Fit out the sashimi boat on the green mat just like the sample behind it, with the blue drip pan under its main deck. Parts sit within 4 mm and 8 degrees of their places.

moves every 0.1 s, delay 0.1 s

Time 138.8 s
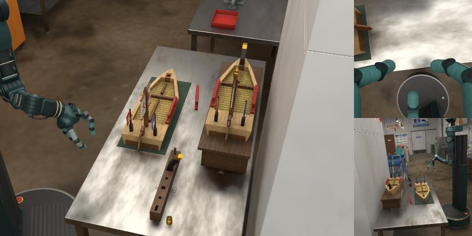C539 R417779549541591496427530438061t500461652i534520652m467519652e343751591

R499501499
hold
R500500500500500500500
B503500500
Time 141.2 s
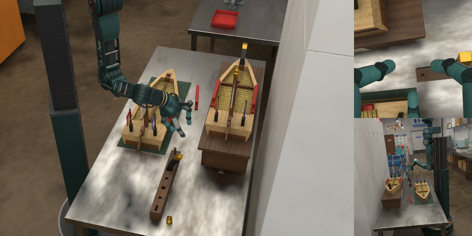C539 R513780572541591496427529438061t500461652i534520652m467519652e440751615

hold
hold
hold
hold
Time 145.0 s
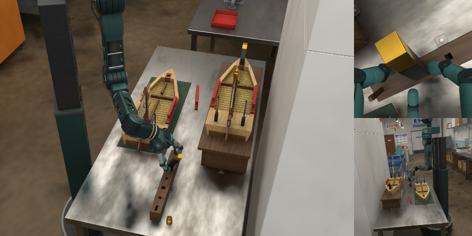C539 R500808551534594493410530469049t500467652i528516652m472516652e443751612

Rt500504500i496498500m504498500
Rt500504500i501500500m504498500
Rt500504500m504498500
Rt500504501m504498500
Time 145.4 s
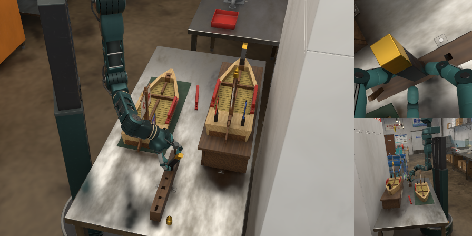C539 R500808551534594493410530469040t500473652i527515652m477513652e443751612

Rt500504501m504498500
Rt500504500m504498500
Rt500505500m504498500
Rt500506500m504498500
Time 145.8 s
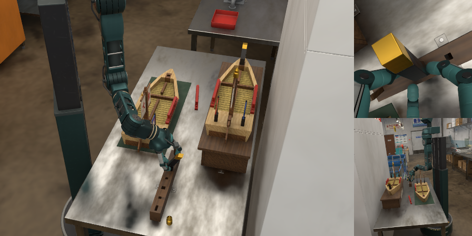C539 R500808551534594493410530469034t500478653i528516652m481511652e443751612

Rm504498500
Rt500505500m504497500
Rt500505500m504497500
Rt500505500m504497500
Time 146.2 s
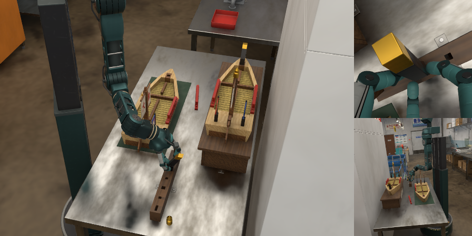C539 R500808551534594493410530469027t500484653i528516652m486508653e443751612

Rt500505500m505497500
Rt500505500m505497500
Rt500506500m505497500
Rt500506500m505497500
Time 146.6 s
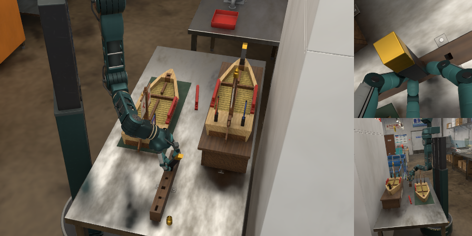C539 R500808551534594493410530469019t500490653i528516652m491505653e443751612

Rt500502499m502499499
Rt500511493i484491494m515491490
Rt500522484i470483484m528484476
Rt500529478i462478475m535480465
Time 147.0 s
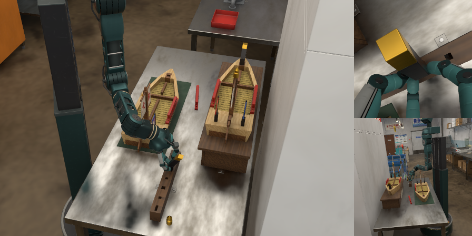C539 R500808551534594493410530469013t500494652i527515652m494504652e443751612

Rm534481466
R500496500m533481467
R500489500
R500484500
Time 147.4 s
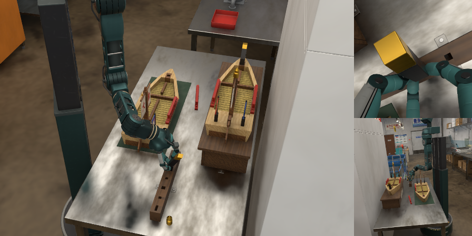C539 R500807551534594493410530469011t500495651i525515651m495503651e443751612

R500481500
R500481501
R500482500
R500487500
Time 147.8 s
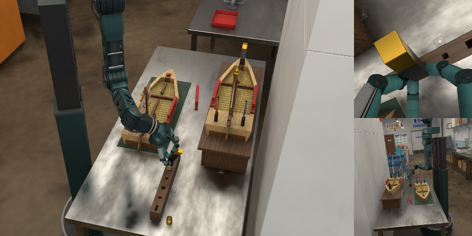C539 R500799551534594493410530469011t500495651i525515651m495503651e443751612

hold
R500499500
hold
hold
R502495509499496501500
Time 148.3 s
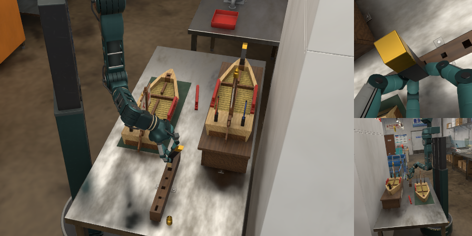C539 R500796551534594493410530469011t500495651i525515651m495503651e443751612

R504489521499492501500
R507487535499488501500
R509488546500485501500
R509489556501483501500
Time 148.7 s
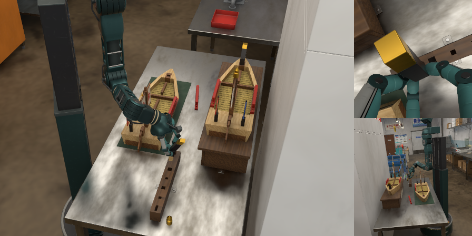C539 R502793559533594495413529460011t500495651i525515651m495503651e442751616

R509490561501482500500
R509491563501482500500
R508492564501482500500
R506493564501481500500
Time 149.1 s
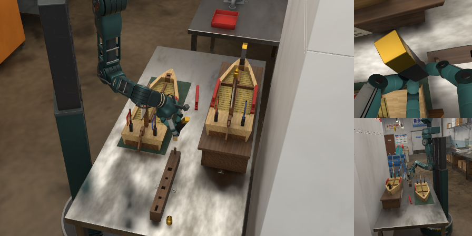C539 R505788588532595505427527437011t500495651i525515651m495503651e432749625

R504493565502480500500
R503493565502480500500
R501493565502479500500
R500494565502479500500
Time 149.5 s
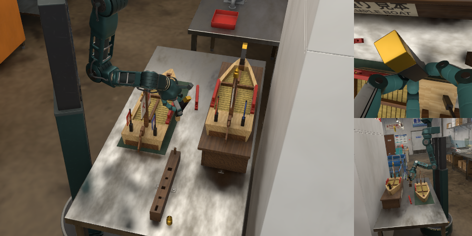C539 R506785616528595514448527419011t500495651i525515651m495503651e422748621

R499495565502479500500
R498496565503480500500
R496497565503480499500
R494500565502481499500
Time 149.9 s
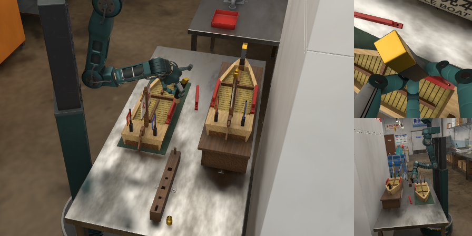C539 R504783644522595523475529408011t500495651i525515651m495503651e424749610

R493502566502482499500
R491505566503483499500
R491508565503483499500
R490510565502483499500
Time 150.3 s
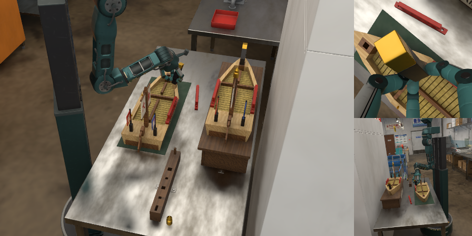C539 R499785671516594530500531405011t500495651i525515651m495503651e435751607

R490510563501484499500
R490511558501485499500
R491512550501487499500
R493512538501490499500
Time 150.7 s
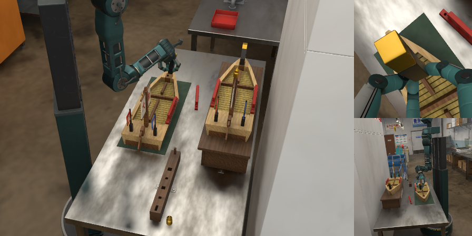C539 R494789696510594533522531407011t500495651i525515651m495503651e447751616

R495511526500493499500
R498507514500496499500
hold
hold
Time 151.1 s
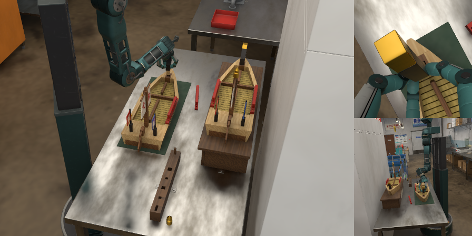C539 R492793706508594534531530410011t500495651i525515651m495503651e450750620

hold
R501503499
R502506499501500500500
R501508499
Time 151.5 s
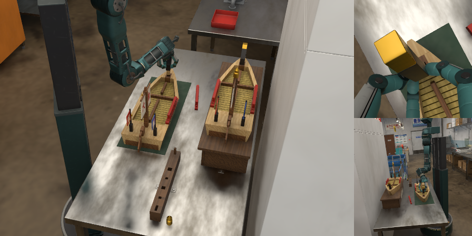C539 R492794706508594534531530410011t500495651i525515651m495503651e450750620

R500508499
R500509499
R500511500
R500514500
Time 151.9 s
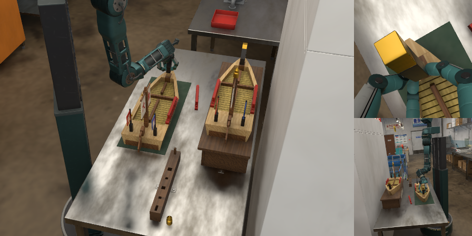C539 R492798705508593535531531410011t500495651i525515651m495503651e450750620

R500515500
R500509500
hold
hold
